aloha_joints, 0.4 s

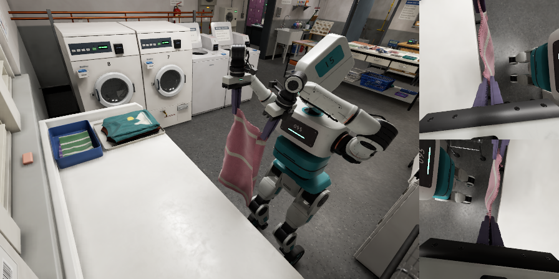R joints 139 31 -101 74 -47 111 -42, 420 -167 1264, -1 12 -99, 100 4 -1, 3. L joints 134 21 -93 79 -47 95 -21, 411 28 1238, 4 -24 -97, -100 -8 -2, 7. Torso joints 349. Base. Camera 1037 528 1731, -47 -68 -57, -84 53 6
[2.343, 0.365, -1.631, 1.381, -0.812, 1.666, -0.369, 0.06, 2.435, 0.540, -1.763, 1.291, -0.813, 1.930, -0.738, 0.02, 0.349, 0.000, 0.000, 0.000]

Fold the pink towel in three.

[2.253, 0.589, -1.646, 1.725, -0.865, 1.283, -0.254, 0.06, 2.433, 0.540, -1.763, 1.291, -0.813, 1.930, -0.740, 0.00, 0.349, 0.000, 0.000, 0.000]
